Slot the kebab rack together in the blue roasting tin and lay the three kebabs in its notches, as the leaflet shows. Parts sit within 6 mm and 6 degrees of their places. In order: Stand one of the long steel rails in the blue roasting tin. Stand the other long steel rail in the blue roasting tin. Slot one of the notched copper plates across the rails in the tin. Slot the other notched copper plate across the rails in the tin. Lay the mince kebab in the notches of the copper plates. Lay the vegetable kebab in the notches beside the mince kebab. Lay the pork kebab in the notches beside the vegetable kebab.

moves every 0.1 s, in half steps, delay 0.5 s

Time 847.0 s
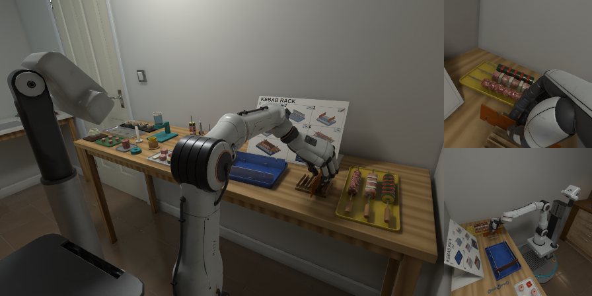C523 R579617457523594525586493449009t521552676i530582678m506582678r482582672l461585655e485556363

Rt500501500i500498500
Rt501510497i499496498m500499499r500497500l500498500
Rt503526490i499489495m501496497
Rt505538482i498481492m501492495
Rt504535483i498480491m501491495r501494497
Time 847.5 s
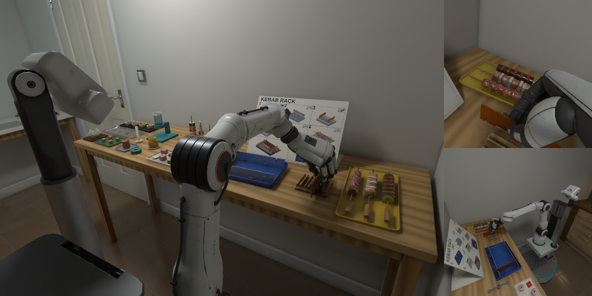C523 R579617457523594525586493449001t521555676i530579678m506577678r482577673l461579655e485556363

Rt504534484i498479491m500489495l500499500
hold
Ri500478491r501496498
hold
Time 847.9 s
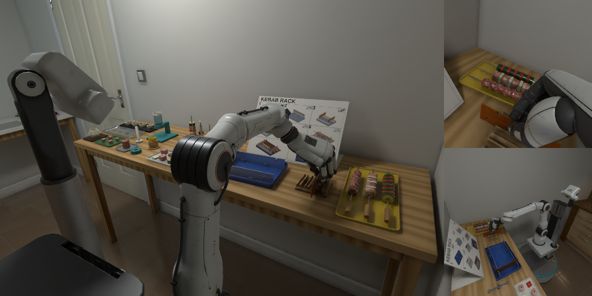C523 R579618457523594525586493449000t522558676i530578678m506576677r482574673l461577655e485556363

hold
R500480498
R500460500
R494434502
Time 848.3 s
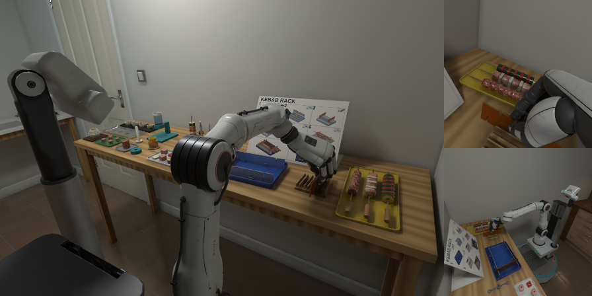C523 R579617457523594525586492449000t521559675i528578678m505575677r483572672l461576656e485556363

R486420508
R462422526t503534484r500498499
R438440544500498500500
R422466556500494498500
R416488563500492500500
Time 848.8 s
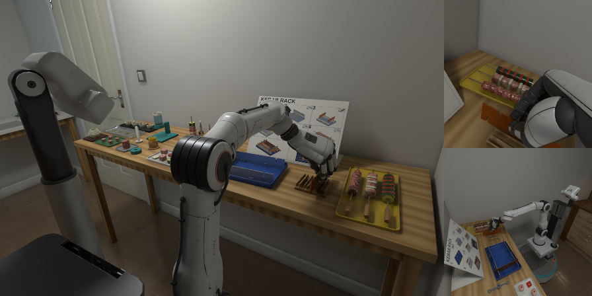C523 R579614457523594525586493449000t522559675i529578678m505575677r483572672l461576655e485556363

R412498565500490500500
R412502565502490500500
R416510561502492502500
R424520556502494502500
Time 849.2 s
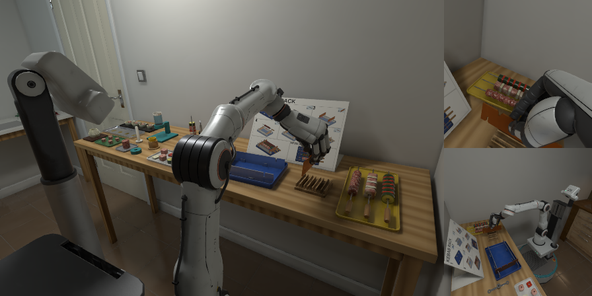C523 R571598463523594525586493450000t522559675i529578678m505575677r483572672l461576655e485556365

R448530538
R472534516
R490522504
hold
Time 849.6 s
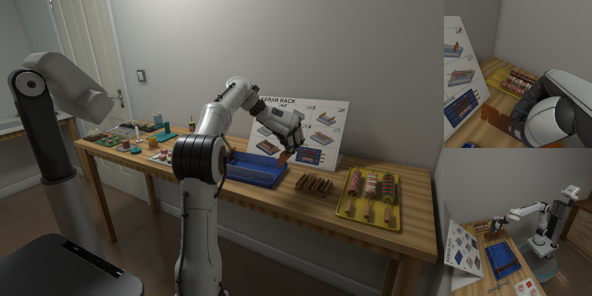C523 R553597477522594527589491455000t522559675i529578678m505575677r483572672l461576655e483558371

hold
hold
hold
hold
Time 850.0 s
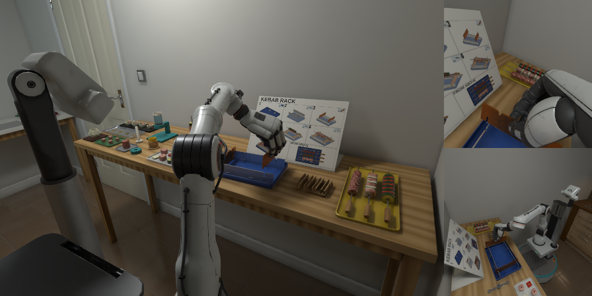C523 R541603486522594527590492457000t522559675i529578678m505575677r483572672l461575655e481559376

hold
hold
R500498496498498498500t502533484i500477490
R496502494498496494500
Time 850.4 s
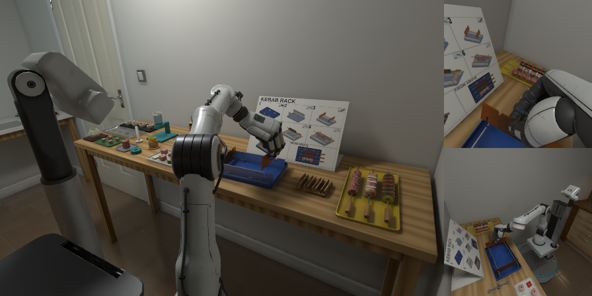C523 R540604486521594528590492457000t522559675i529578678m505575677r483572672l461575655e481559376

R492506494498494492500
R494508496496494494500i496479491
R498508498498498496500
R498510496498498496500
R498510496t501533485i499477490r500498499
R500506498
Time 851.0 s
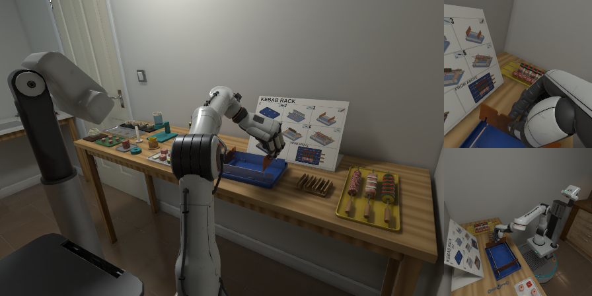C523 R540605486523593527591489459000t523559675i532578678m505575677r483573672l461575655e481559376

R500508498
R500510496
R500508496
R500506498i501476489r500499500
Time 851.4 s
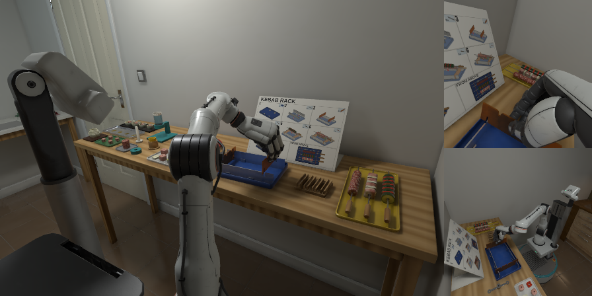C523 R539607485526593526591485462000t522559675i528578678m505575677r483572672l461575655e480558374

hold
hold
Ri499478490r500497499
hold
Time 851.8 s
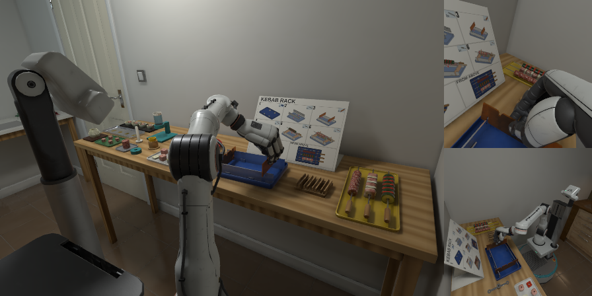C523 R539610485526593526591485462000t521559675i527578678m505575677r482572672l461575655e480558374

R500498496
R500502498500504500500
R500506498498506500500
R500508500498506500500
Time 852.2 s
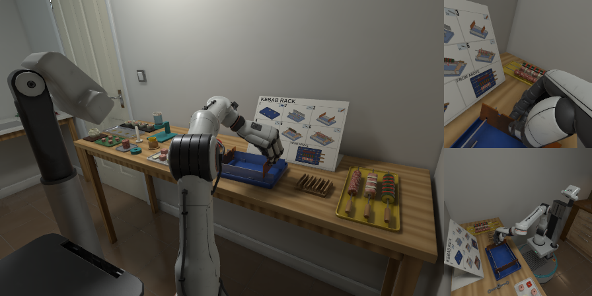C523 R539611485526593526591485462000t521559675i529578678m505575678r482573672l461575655e480558374

R502508500
R502508498
R500508496
R500508496500500500500
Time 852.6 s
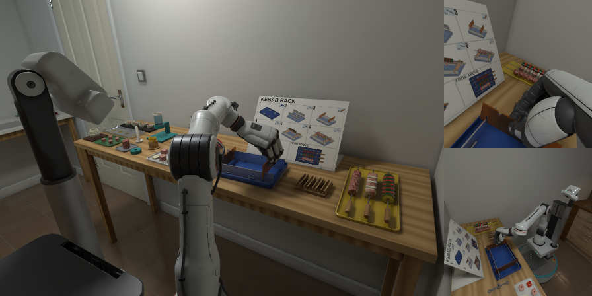C523 R539611485526593525591485460000t521559675i528578678m505575677r482573672l461575655e480559375

R500508498
R500508498
R500508496
R500506496
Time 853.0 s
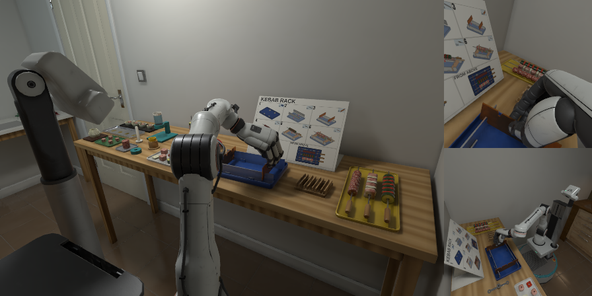C523 R539614486527593524590485459000t521559675i528578678m505575677r482573672l461575655e480559377

R500502498
Rt501533485i500477490r501497499
hold
hold
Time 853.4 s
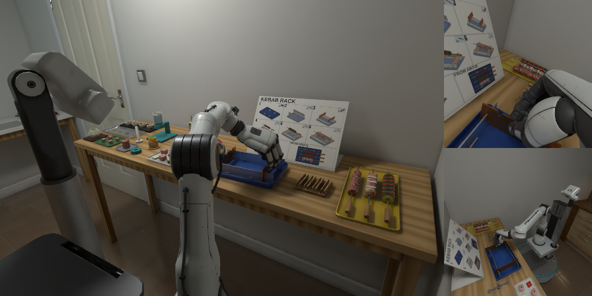C523 R539616486527593524590485459000t521559675i528578678m505575677r482573672l461575655e480559377

R500502498t499520492i498486495m501494497r500498499
Rt499504499i499498500m500499500r500499500
Rt499499500i499501500m500501500r500501500l500501500
Rt500499500i499501500m500501500r500502500l500502500
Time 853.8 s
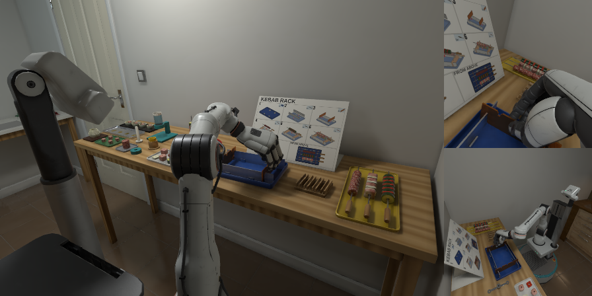C523 R539617485527593524590485459000t522559675i530578678m505575677r482573673l461575655e480559377

Rt500499499i499502499m500502499r500502500l500503500
Rt500498499i500502499m500503499r500503500l500503500
Rt499497500i500503500m500503500r500503500l500503500
Ri500502500
R502492498i500500501m500502500r500505500l500505500
R502478498t500498501i500499500m500502500r500505500l500506500
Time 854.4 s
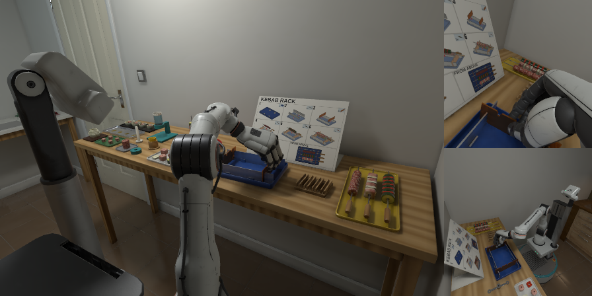C523 R539617485527593524590485459000t522557676i530580678m505577678r482574673l461576655e480559377

R504460494t500498501
R512442484m501501501
R526442468498500502500t500499500
R548462446494502506500
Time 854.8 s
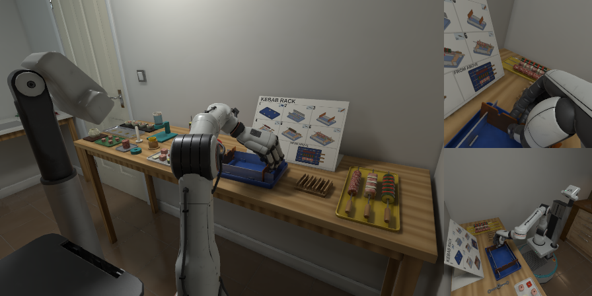C523 R539618486527593524590485459006t521554676i530583678m505580677r482578673l461580655e480559377

R564488430492504508500
R570504424490504510500
R570510422486504512500
R570512422484506514500
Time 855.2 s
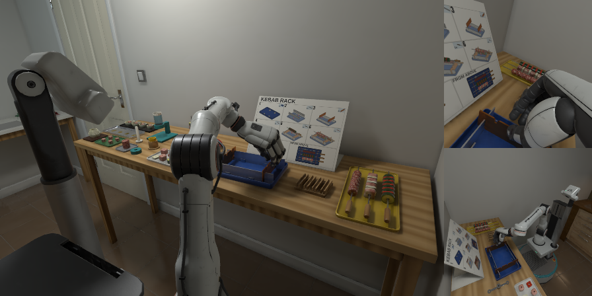C523 R540610484527593524590485459009t521552677i530582678m505582678r482582673l461586655e480559376

R570512424482506514500
R570512426482506516500
R572514424482506516500
R570514424484506516500
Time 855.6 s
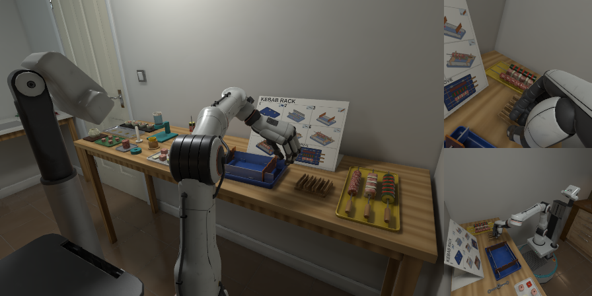C523 R551606472522596519590487458009t521551676i530582678m506582678r482582673l461586655e482557368

R570514424484506514500
R570514424484506512500
R566518424486504510500
R562522428490504508500
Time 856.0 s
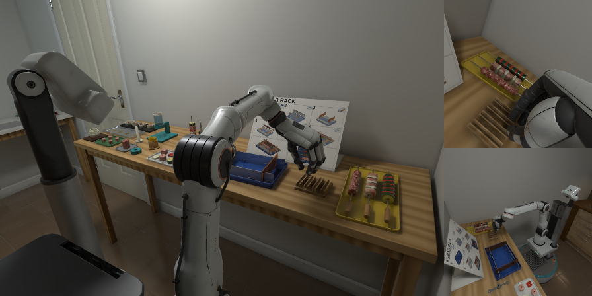C523 R567609453509599505590494456009t521551676i530582678m506582678r482582673l461586655e486557367

R554528440494502506500
R532532462
R514526482
R502514494
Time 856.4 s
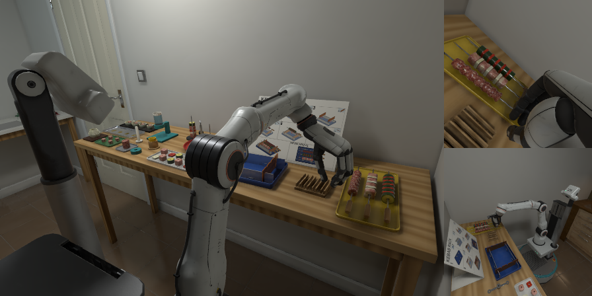C523 R582612436496600494588500453009t521551676i530582678m506582678r482582673l461586655e492558368

hold
R498498500
hold
hold
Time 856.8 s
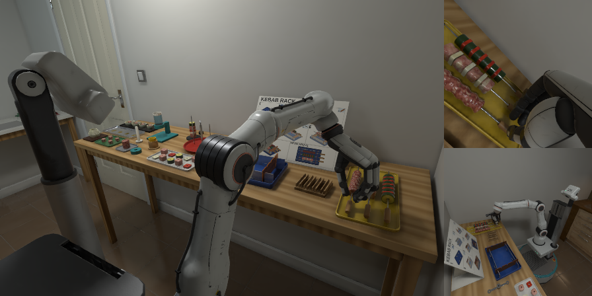C523 R593619423490599490587503452009t521551676i530582678m506582678r482583673l461586655e496559367

hold
R498498500
hold
R498500500
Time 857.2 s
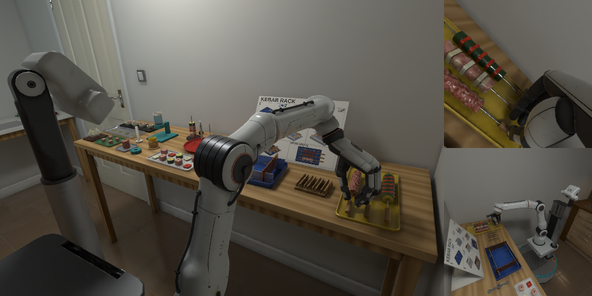C523 R593621422491599489588502452009t521551676i530582678m506582678r482583673l461586655e496558367

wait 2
Rt500492500i500499500m500502500r500495500l500495500
Rt499489500r502485493l504487496
Rr502487494l504487496
Rr501492495l504489495
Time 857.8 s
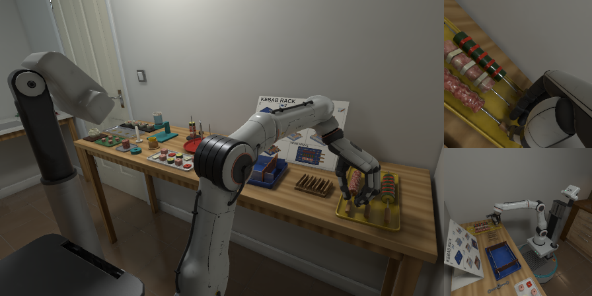C523 R593621423492599489587502452009t521551676i530582678m506582678r482583673l461586655e496558367

Rr501495496l503492496
Rt500499500r500496496l503494496
Rr500498497l502496496
Rl501497497
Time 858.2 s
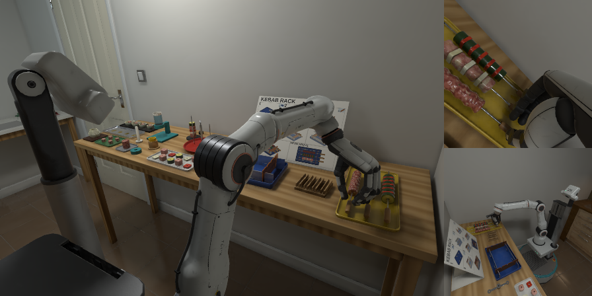C523 R593621423492599489587502452018t520543676i530581678m506584678r483572669l464576653e496558367

Rl501497497
Rl501497496
hold
Rl501498496
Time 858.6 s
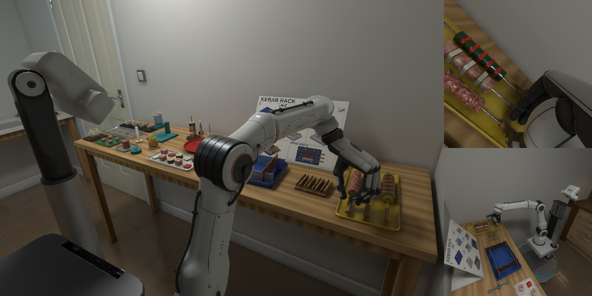C523 R593621423492599489587502452021t520540676i530581678m506584678r484565663l468566648e496558367

Rl501497496
R498502498500502500500
R498508500l501499499
R498510500
R498510500498500498500
R500510498
R500510498500500500500
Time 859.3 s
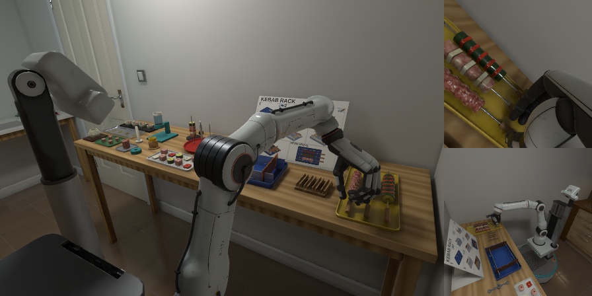C523 R593621423492599489587502451021t520540676i530581678m506584678r484565662l470559639e496558367

R502510496
R502508496
R502508496
R502508496
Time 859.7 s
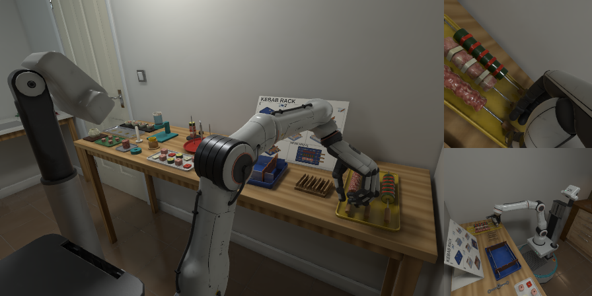C523 R593623423492599488587501451021t520540676i530581678m506584678r484565662l471559638e496559367

R502510498
R502510498m500501499
R502510498
R498498500
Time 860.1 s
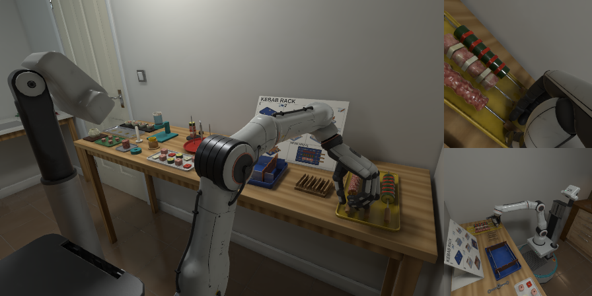C523 R594625422492599488587501451021t520540676i530581678m506584678r484565662l471559638e496559367

R498498500i501503501
Ri501503501
Ri500501501m500500501
hold
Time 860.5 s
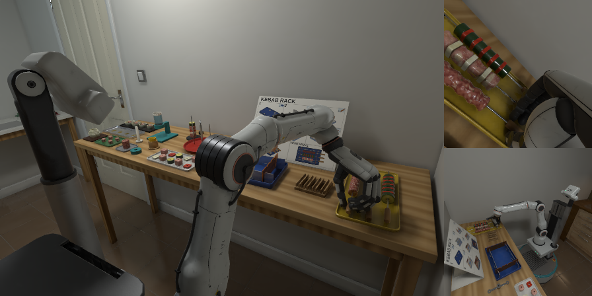C523 R594627422492599488587501451021t520540676i530580677m506584677r484565662l471559638e496559368

Ri499501501
Rt501510500i499503500m500496500
Rt504527495i500502500
Rt505530492i500488496
Rt506533487i500485495m500498499
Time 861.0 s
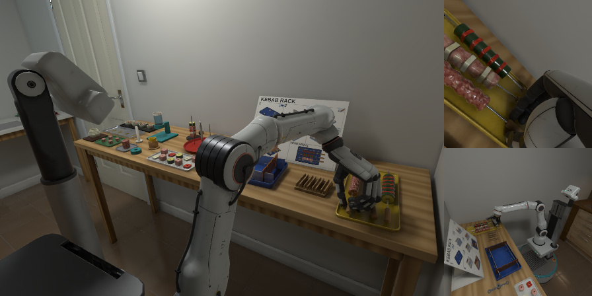C523 R594627422492599488587501451022t520540676i530580678m506585678r484565662l471559638e496559368

Rt507536484m500493497
Rt507537482i499484494m500490496
Rm500486494
R500502498m501485494
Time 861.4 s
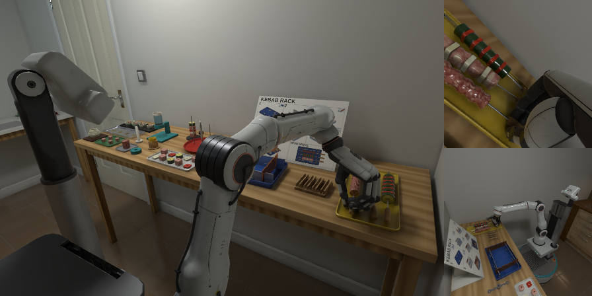C523 R594627422492599488587501451012t521549676i529582678m506583678r484565662l471559638e496559368

Ri499481493
hold
hold
hold
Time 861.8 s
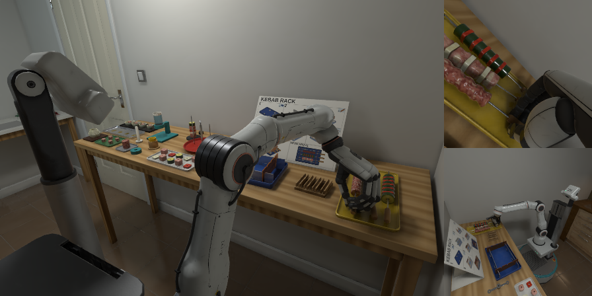C523 R594627422492599488587501451009t522555674i531585679m505586680r484565662l471559638e496559368

R500484498500500498500
R498464500500500496500
R496438500498500492500
R492418504496500490500
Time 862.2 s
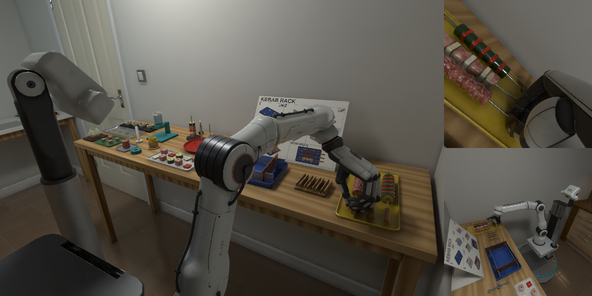C523 R594627422492599488587501451009t523555674i532585679m506586680r484565662l471559638e496559367

R480402510498496488500r500501502
R468404520498488490500r500503503
R458426530500470492500r500505504
R454456540500456494500t503532484r500506504
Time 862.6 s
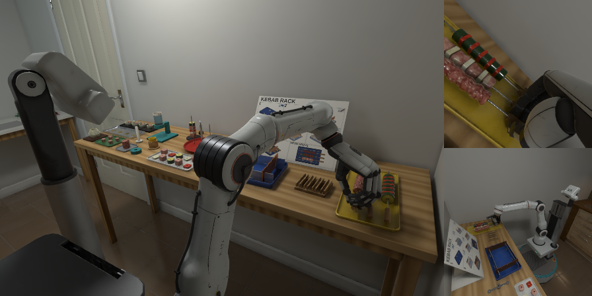C523 R594622422494599488587499451009t524556674i532586680m506586680r484564662l471559638e495558367

R460480546502450492500r500507505
R468494552504448492500r499507504
R470500556504448492500
R472502560506450492500
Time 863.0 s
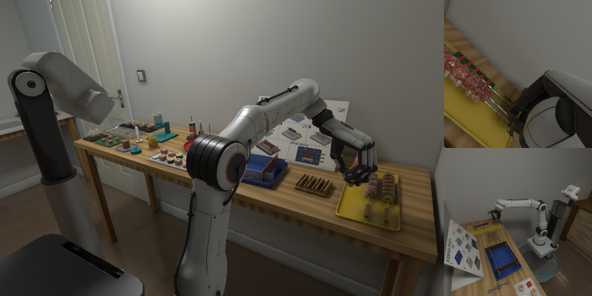C523 R590603426503599485590491458008t525557674i532587680m506586680r484563662l471559638e492557366

R470504564508450494500
R468504564508450494500
R466504566508448494500
R464504568510448494500
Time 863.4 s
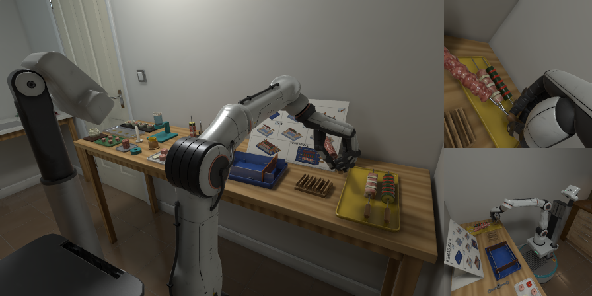C523 R582599436513598488599486494008t524557673i532587680m506586680r484565664l471559638e484555358

R460504574512448494500
R460502574512450496500
R456502576512450496500
R452504578512452498500
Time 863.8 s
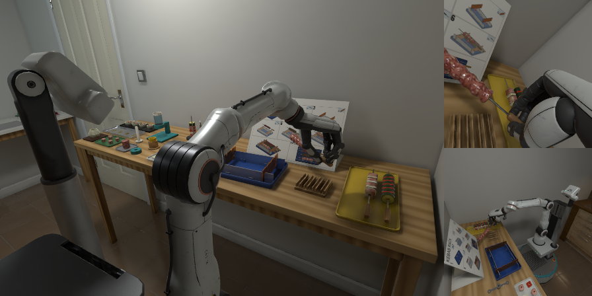C523 R576600451522598496593481531008t524557673i532587680m506587681r484566664l471559638e479555352

R446510576512458498500
R446518564510470500500
R458530542508484502500
R476534520
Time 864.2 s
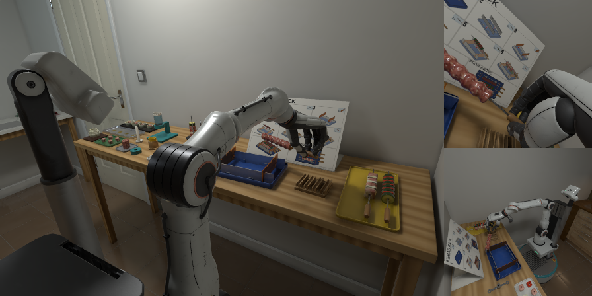C523 R568601468525596509573475564008t524557673i532587680m506587681r484566664l471559638e478554349

R490520506504498502500
R498506500
R500498498
R500498498502500504500
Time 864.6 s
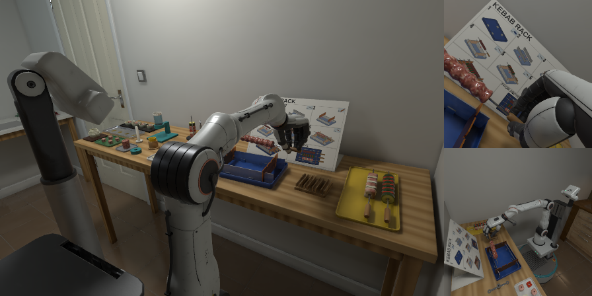C523 R557604484523595520552470580008t524557673i532587680m506587681r484566664l471559638e479555351

hold
hold
R498506498500496498500
R498514500498492496500
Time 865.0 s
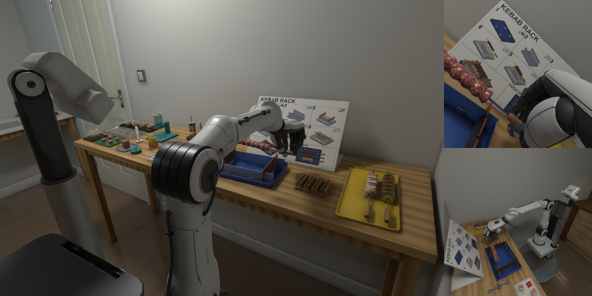C523 R555608486523595522551469580008t524557673i532587680m506587681r484566664l471559638e479555352

R500518500496490494500
R500514500496492494500
R500506498500494498500
hold
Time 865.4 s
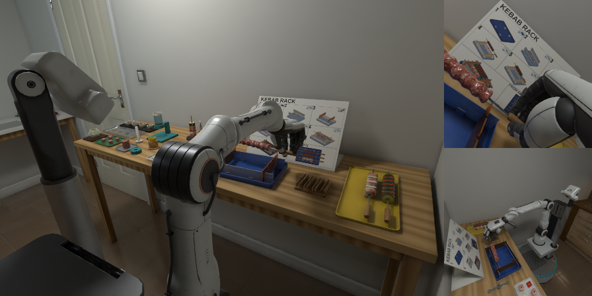C523 R555608486522595522551469580008t524557673i532587680m506587681r484566664l471559638e479555352

R500498498
hold
R500500498
R500508498500502500500
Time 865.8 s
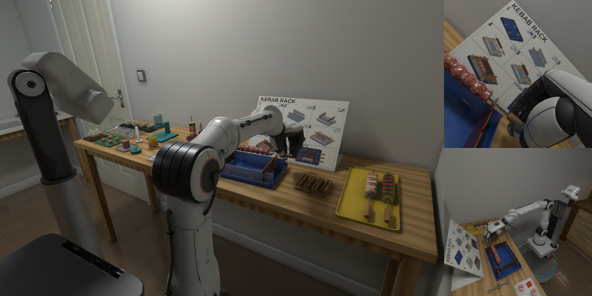C523 R555612486526594520544470585008t524557673i532587680m506587681r484566664l471559638e479555352

R498518498498502500500
R498520498
R500514498
R500510498
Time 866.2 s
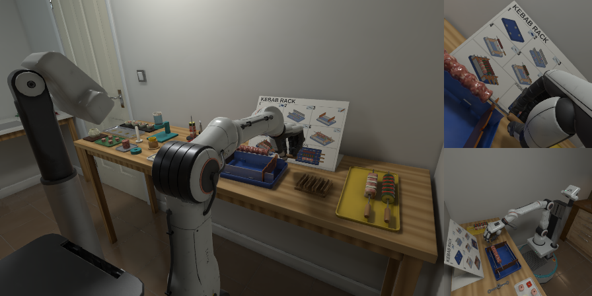C523 R555612486525594521543470585008t524557673i532587680m506587681r484566664l471559638e479555352

R498510498
hold
hold
hold
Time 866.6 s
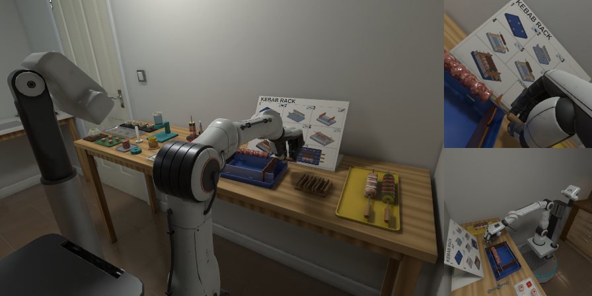C523 R555616486526595520544470585008t524557673i532587680m506587681r484566664l471559638e479555352

hold
Rt500501498i500503500m500505500r500494495
Rt499488500i500504500m500508500r501493494
R500498498t498484500i500505500m500510500r501492493
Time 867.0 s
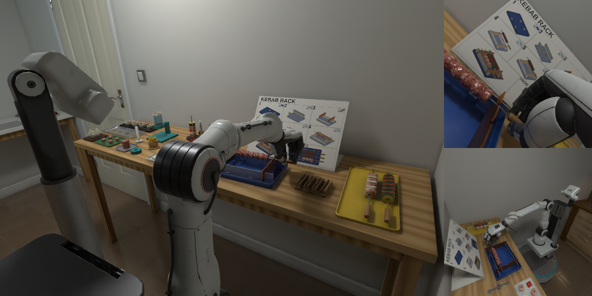C523 R555618486526595520544470585008t524557673i532587680m506587681r484566664l471559638e480555353

Rt498482501m500505500r500498498
R500500498500500498500t499496502i499501500m500499499r500502502
Rt501505502i499499500m500496500r500503503
Rt501509501m500496500
Rt500505500i500499499m500498499
Rt500500501i499501499m500500498r500501500
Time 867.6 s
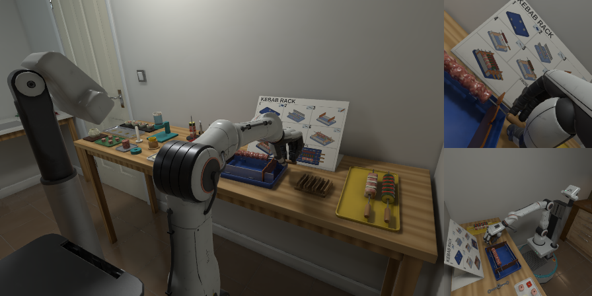C523 R555617486526595520544470585024t523548673i532591680m506594681r485559658l471559638e480555353

Rt499497501
Rt499497501m500501499
Rt500497501
R500496500t500498501m500501500
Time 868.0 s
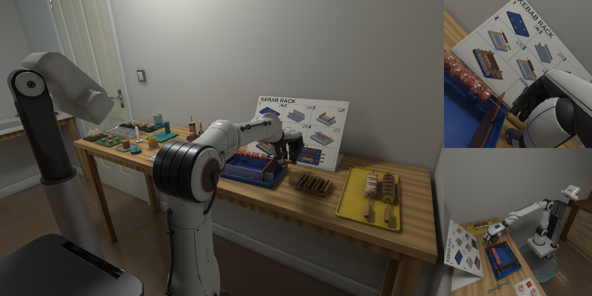C523 R555618486527594520544470585027t522544675i531592680m506593680r485561660l471559638e479555352

R500484500
R502470496i500501499
R514454480
R530450464498506500500
R546466444496518502500
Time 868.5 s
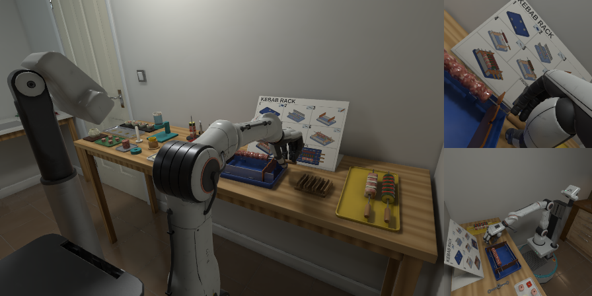C523 R555618486526594520544470585027t522544676i530592679m506593678r485562660l471559638e479555352

R558490428494532504500
R566502422494544506500
R566504422492550506500
R568506422490556506500
